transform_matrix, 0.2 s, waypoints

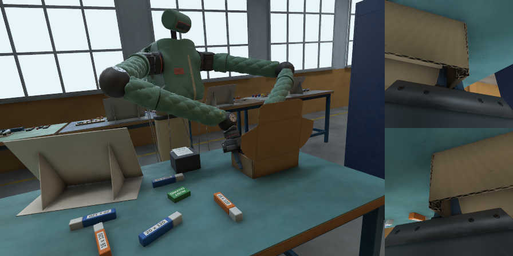R 760 -122 832, 51 -11 -85, 21 98 0, 9. L 810 103 836, 52 -11 -85, 21 98 0, 9. Base. Camera 1353 -713 1203, -83 51 -22, 54 84 -10
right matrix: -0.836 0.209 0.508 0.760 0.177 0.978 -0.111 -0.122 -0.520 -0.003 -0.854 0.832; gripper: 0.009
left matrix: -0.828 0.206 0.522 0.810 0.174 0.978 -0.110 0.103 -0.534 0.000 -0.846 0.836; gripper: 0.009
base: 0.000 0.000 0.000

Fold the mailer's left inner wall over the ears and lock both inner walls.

right matrix: -0.836 0.210 0.507 0.762 0.179 0.978 -0.108 -0.119 -0.518 0.000 -0.855 0.821; gripper: 0.008
left matrix: -0.834 0.205 0.513 0.809 0.174 0.979 -0.108 0.104 -0.524 -0.001 -0.852 0.823; gripper: 0.008
